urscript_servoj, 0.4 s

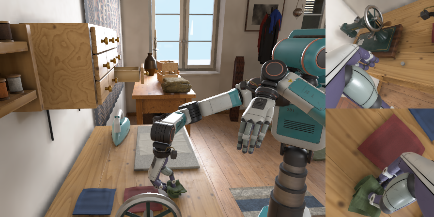R joints 72 45 -58 73 66 -95 58, 604 -319 30, -45 33 -83, 67 -49 -56, 14, tips 18 33 123, 21 62 123, 4 62 124, -12 63 119, -27 72 107. L joints 92 10 -61 107 51 -116 77, 515 -78 265, 0 0 -100, -100 0 0, 93, tips 15 10 122, 21 -103 119, 4 -105 123, -13 -106 119, -28 -102 98. Torso joints 289. Camera 1149 123 570, -72 -62 -31, -65 76 0
servoj([1.2542, 0.7911, -1.0051, 1.2804, 1.1454, -1.6619, 1.0041]) # right
rq_move(216) # right
set_thumb([0.018, 0.033, 0.123]) # right
set_index([0.021, 0.062, 0.123]) # right
set_middle([0.004, 0.062, 0.124]) # right
set_ring([-0.012, 0.063, 0.119]) # right
set_little([-0.027, 0.072, 0.107]) # right
servoj([1.6073, 0.1679, -1.0590, 1.8637, 0.8843, -2.0254, 1.3361]) # left
rq_move(0) # left
set_thumb([0.015, 0.010, 0.122]) # left
set_index([0.021, -0.103, 0.119]) # left
set_middle([0.004, -0.105, 0.123]) # left
set_ring([-0.013, -0.106, 0.119]) # left
set_little([-0.028, -0.102, 0.098]) # left
set_torso([0.289])

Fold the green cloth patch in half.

servoj([1.1898, 0.8780, -1.0427, 1.5510, 0.9079, -1.5447, 1.1881]) # right
rq_move(219) # right
set_thumb([0.018, 0.034, 0.122]) # right
set_middle([0.004, 0.061, 0.123]) # right
